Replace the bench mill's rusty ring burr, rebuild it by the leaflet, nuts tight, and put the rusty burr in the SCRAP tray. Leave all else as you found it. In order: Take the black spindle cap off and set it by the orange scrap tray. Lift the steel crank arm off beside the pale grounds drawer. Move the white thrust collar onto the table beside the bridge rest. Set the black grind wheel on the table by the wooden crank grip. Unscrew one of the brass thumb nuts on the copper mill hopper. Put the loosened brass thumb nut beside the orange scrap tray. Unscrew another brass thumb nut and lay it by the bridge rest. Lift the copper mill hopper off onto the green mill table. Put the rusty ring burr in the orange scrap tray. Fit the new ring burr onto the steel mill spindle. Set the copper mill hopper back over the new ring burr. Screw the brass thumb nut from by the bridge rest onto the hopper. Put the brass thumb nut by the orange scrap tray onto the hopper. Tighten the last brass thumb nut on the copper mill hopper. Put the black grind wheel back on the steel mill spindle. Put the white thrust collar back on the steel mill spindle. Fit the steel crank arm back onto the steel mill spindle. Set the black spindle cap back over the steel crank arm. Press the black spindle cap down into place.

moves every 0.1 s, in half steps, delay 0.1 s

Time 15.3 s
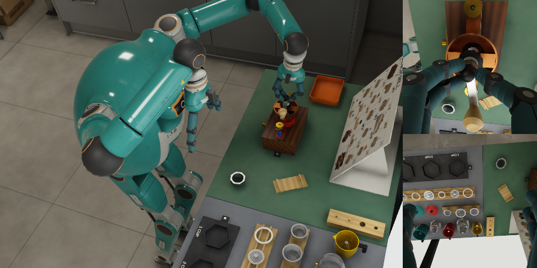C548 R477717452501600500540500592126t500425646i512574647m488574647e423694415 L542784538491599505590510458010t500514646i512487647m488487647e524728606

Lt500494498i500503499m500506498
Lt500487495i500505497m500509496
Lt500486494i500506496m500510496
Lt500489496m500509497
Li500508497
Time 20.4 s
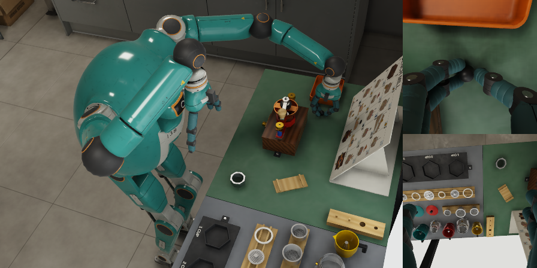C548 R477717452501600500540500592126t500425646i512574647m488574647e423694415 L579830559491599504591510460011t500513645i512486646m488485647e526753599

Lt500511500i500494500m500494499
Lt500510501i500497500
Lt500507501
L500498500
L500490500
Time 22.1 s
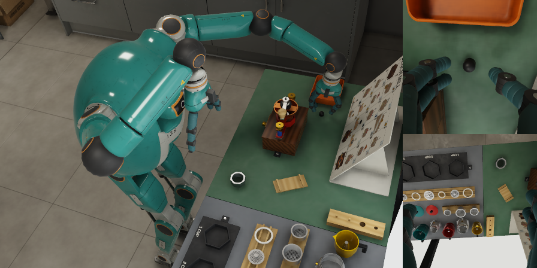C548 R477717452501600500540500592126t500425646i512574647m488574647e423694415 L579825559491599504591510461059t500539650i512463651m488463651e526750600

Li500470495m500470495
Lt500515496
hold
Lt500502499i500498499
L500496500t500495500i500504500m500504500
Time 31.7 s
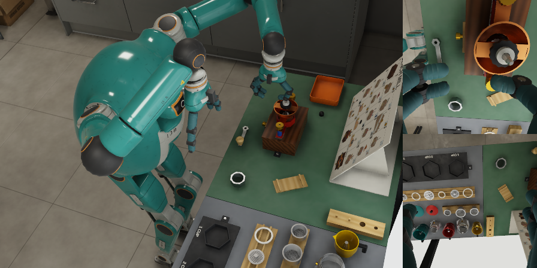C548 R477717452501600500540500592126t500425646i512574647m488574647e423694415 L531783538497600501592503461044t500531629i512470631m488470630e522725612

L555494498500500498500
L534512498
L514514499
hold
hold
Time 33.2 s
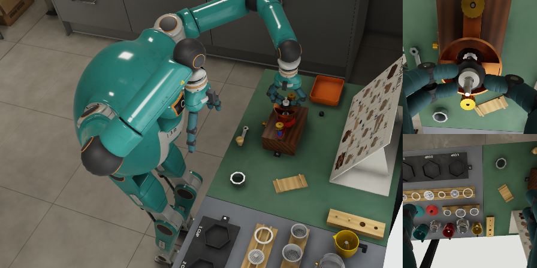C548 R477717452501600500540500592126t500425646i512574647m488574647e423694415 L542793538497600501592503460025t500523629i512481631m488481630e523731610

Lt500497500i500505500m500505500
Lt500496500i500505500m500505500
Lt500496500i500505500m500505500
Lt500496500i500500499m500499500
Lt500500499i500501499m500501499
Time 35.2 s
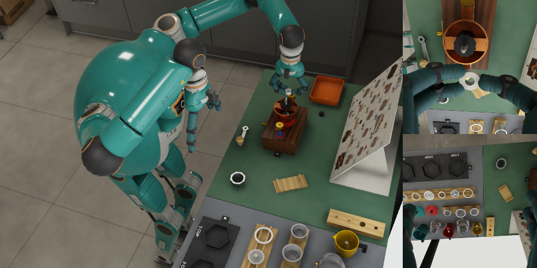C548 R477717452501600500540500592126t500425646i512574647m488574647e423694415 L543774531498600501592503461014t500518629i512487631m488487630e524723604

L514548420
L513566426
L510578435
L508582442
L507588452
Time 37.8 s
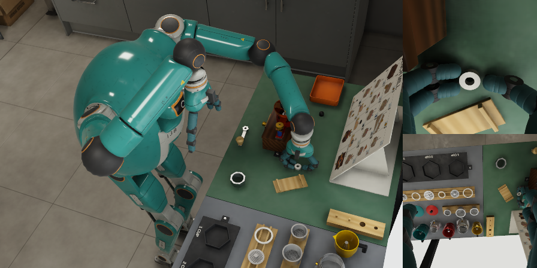C548 R477717452501600500540500592126t500425646i512574647m488574647e423694415 L548835499498600501592503460025t500523629i512481631m488480630e524756566

hold
hold
L500482500t500503500i500496500m500496500
L500460502t500513501i500488501m500488501
L501434504t500515507i500485508m500485508
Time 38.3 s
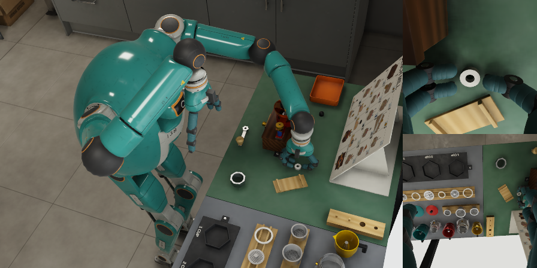C548 R477717452501600500540500592126t500425646i512574647m488574647e423694415 L548832499498600501592502460030t500524630i512477631m488477631e524755566

L498416509t500514509i500488508
L497406515i500492507m500492507
L496406521i500496503m500496503
L495404529
L495408538
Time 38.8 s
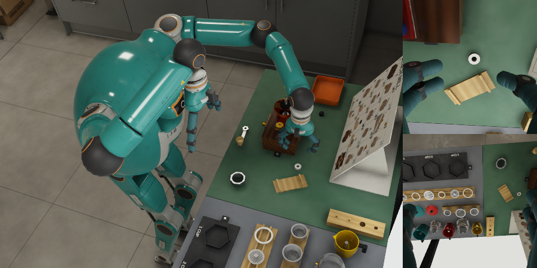C548 R477717452501600500540500592126t500425646i512574647m488574647e423694415 L547808503498600501592502460062t500540639i512461640m488461640e527743573

L494410544
L491414552e498448553
L491422561e495450560
L490428567
L487442576
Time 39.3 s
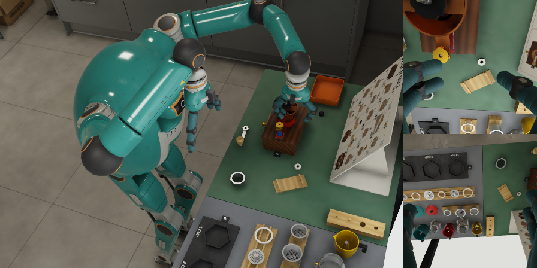C548 R477717452501600500540500592126t500425646i512574647m488574647e423694415 L545783519498600501592502461062t500540639i512461640m488461640e526727591

L487452582
L487480576
L489506563
L495524540
L499530518
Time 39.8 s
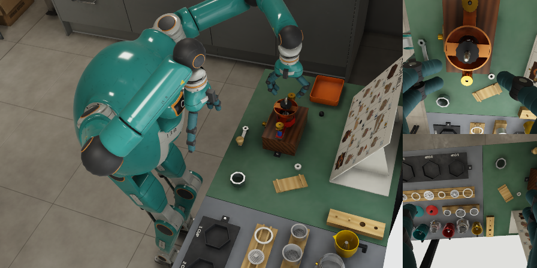C548 R477717452501600500540500592126t500425646i512574647m488574647e423694415 L542778537498600501592502461062t500540639i512461640m488461640e523724607

L499522504
hold
L500500500
hold
L500504500t500498497i500504494m500504494
L500522500t500495493i500505493m500505493
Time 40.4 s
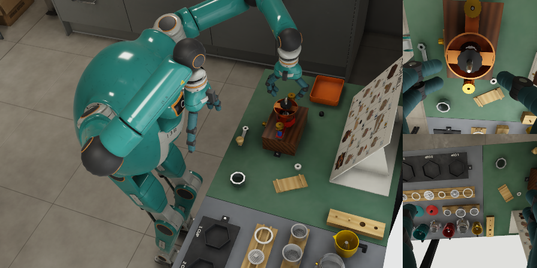C548 R477717452501600500540500592126t500425646i512574647m488574647e423694415 L542782538498600501592503461062t500540639i512461640m488461640e523726609

L500542500i500504493m500505493
L500548500t500497496i500504495m500504495
L500546500t500499498i500505497m500504497
L500540500t500499498i500505499m500504499
L500532500t500498498i500505500m500505500
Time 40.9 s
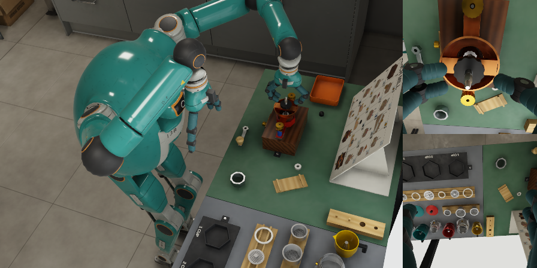C548 R477717452501600500540500592126t500425646i512574647m488574647e423694415 L542792538498600501592503460049t500535631i512469631m488469631e523730609

L500518500t500497499i500505500m500505500
Lt500496500i500505500m500505500
Lt500496500i500505500m500505500
Lt500496500i500505500m500505500
Lt500494500i500500499m500499500
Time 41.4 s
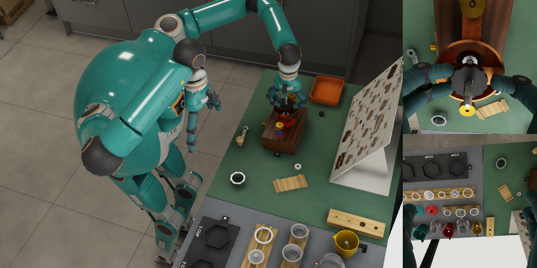C548 R477717452501600500540500592126t500425646i512574647m488574647e423694415 L542796538498600501592503460038t500530630i512476631m488475631e524732610

Lm500499500
Lt500499499i500503499m500502499
Lt500498498i500506498m500506498
Lt500496497i500508497m500508497
Lt500495498i500507498
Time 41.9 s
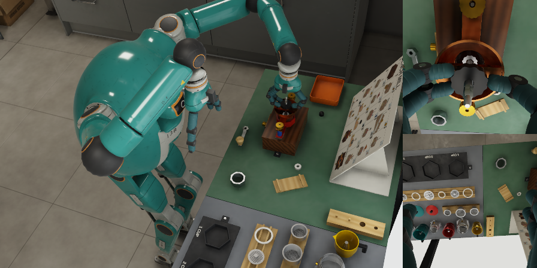C548 R477717452501600500540500592126t500425646i512574647m488574647e423694415 L542796538498600501592503460034t500527630i512476631m488476631e524732610

Lt500494498i500507498m500507498
hold
L502498498
L502490498
L502480498
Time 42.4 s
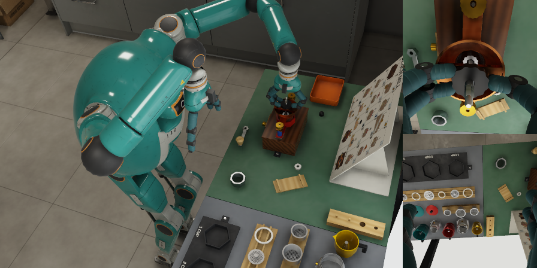C548 R477717452501600500540500592126t500425646i512574647m488574647e423694415 L542796538498600501592503460032t500527629i512478631m488477631e524732610

L502470500
L502460500
L500444498
L498430498
L491428494e495464493
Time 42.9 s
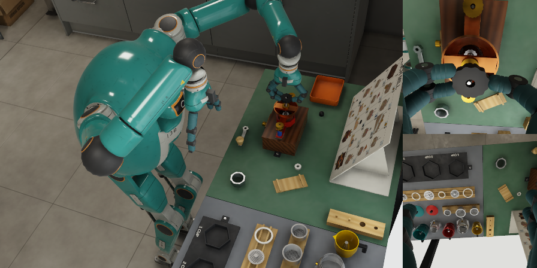C548 R477717452501600500540500592126t500425646i512574647m488574647e423694415 L542786538498600501592502460032t500527629i512478631m488478631e523728609

L481438483e497466486
L464474470
L452516462
L447544455
L447568455
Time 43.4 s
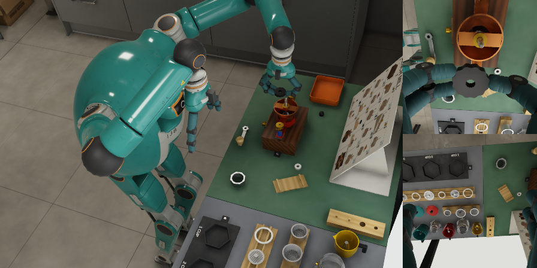C548 R477717452501600500540500592126t500425646i512574647m488574647e423694415 L534776532498600501592503460032t500527629i512478631m488478631e523723605

L447580457
L452586460
L454588462
L457588465
L459592467
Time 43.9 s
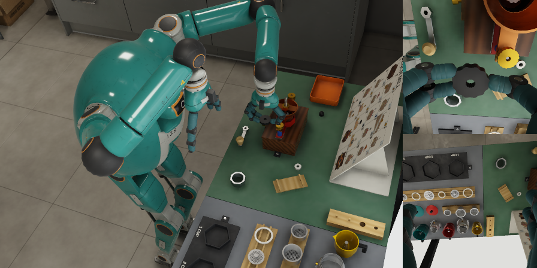C548 R477717452501600500540500592126t500425646i512574647m488574647e423694415 L520798520498600501592503461032t500527629i512478631m488478631e527733594

L464594470e503548459
L466596472
L473592476
L481582485
L490566490
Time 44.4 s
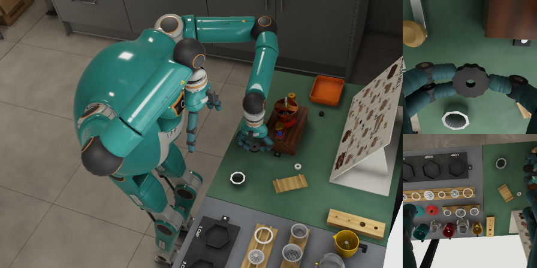C548 R477717452501600500540500592126t500425646i512574647m488574647e423694415 L510824512497600501592503460032t500527629i512478631m488478631e527747583

L495546495
L498530500
L500514502
L500504500
hold
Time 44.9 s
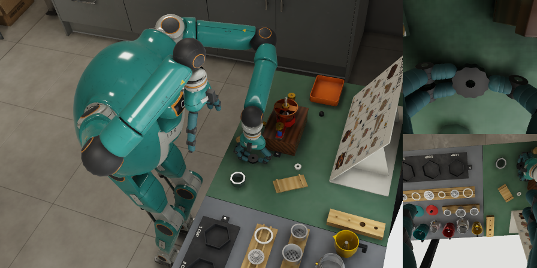C548 R477717452501600500540500592126t500425646i512574647m488574647e423694415 L509835511498600501592502460032t500527629i512478631m488478631e526754580

hold
L498500500t500497499i500503499m500503499
L498498500t500500501i500501500m500501500
L500498500t500501500i500498500m500498500
Lt500502500i500497500m500497500
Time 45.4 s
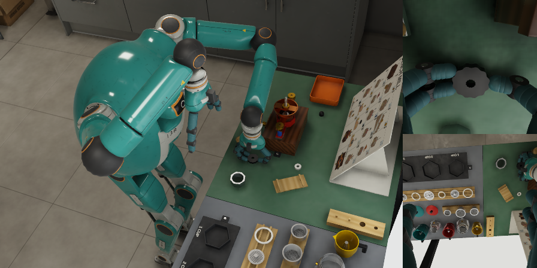C548 R477717452501600500540500592126t500425646i512574647m488574647e423694415 L509835511498600501592502460034t500528629i512478631m488477631e526755580

Lt500504500i500496500m500496500
Lt500505500i500493500m500494500
Li500495500
Lt500502500
Lt500499501
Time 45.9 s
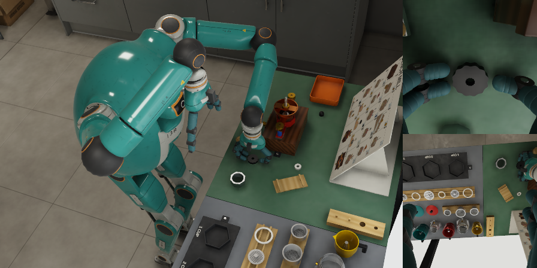C548 R477717452501600500540500592126t500425646i512574647m488574647e423694415 L509835511498600501592503460046t500534629i512470631m488470631e526754580

hold
Lt500498500
hold
L500498500t500501500i500498500m500498500
L500480500
L500456502i500498500
L503430504
L505410507
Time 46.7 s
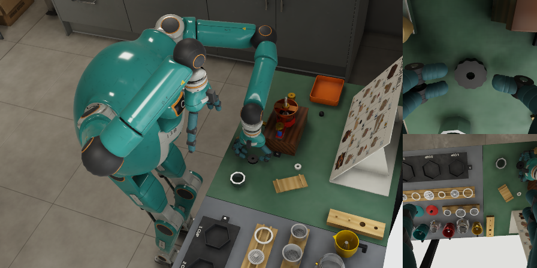C548 R477717452501600500540500592126t500425646i512574647m488574647e423694415 L509830511498600501592503460047t500533630i512468631m488468631e527752581

L510400512e504436520
L515400518e501434526
L525400526
L531406535
L539416544
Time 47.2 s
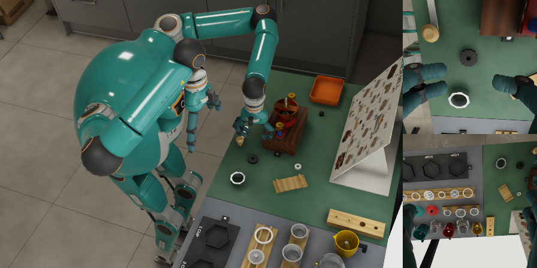C548 R477717452501600500540500592126t500425646i512574647m488574647e423694415 L513803515498600501592502460048t500533630i512468631m488468631e527735588

L546422551
L554434559
L561446566
L566466571
L569482575
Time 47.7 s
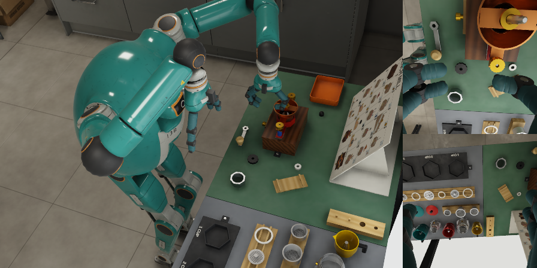C548 R477717452501600500540500592126t500425646i512574647m488574647e423694415 L526783530498600501592503460048t500533630i512468631m488468631e524726605

L569500577
L569516575e479502553
L561536568
L551548556
L531548535
